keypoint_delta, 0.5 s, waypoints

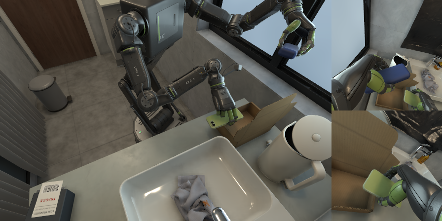R 255 596 460, 19 97 -12, 22 -16 -96, 67, tips 14 3 124, 24 84 125, 6 84 125, -10 43 56, -22 42 51. L 456 350 582, -47 66 -59, -78 -1 62, 50, tips 15 -12 125, 21 -77 126, 4 -77 125, -13 -78 121, -29 -77 109. Base. Camera 742, -1 77 64, 100 2 0

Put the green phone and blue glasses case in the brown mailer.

R625531531452494508472518544t501516500i500493500m500494499r500500500l501500500 L499499500514502490490502510t499484498i500508499m501505498r500501500l501501500 B500500500
